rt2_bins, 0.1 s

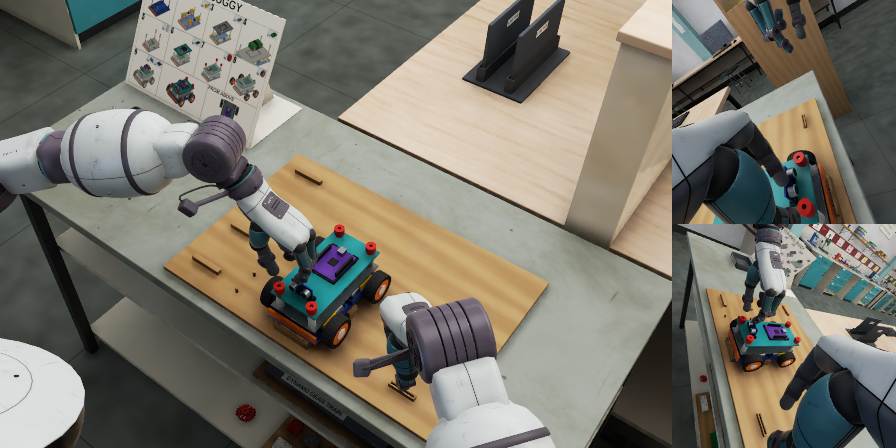R 636 -250 990, 0 0 -100, 70 71 0, 15, tips 21 33 153, 23 83 155, 9 54 93. L 715 33 915, 1 -2 -100, -26 97 -2, 15, tips 21 -33 153, 23 -82 154, 9 -54 93. Base. Camera 111 -545 1905, 54 42 -72, 61 -79 0

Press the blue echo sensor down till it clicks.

0 128 128 128 128 128 128 222 128 128 128 128 128 128 128 128 128 128 128 128 128 128 128 218 128 128 128 128 128 128 128 128 128 128 128 128
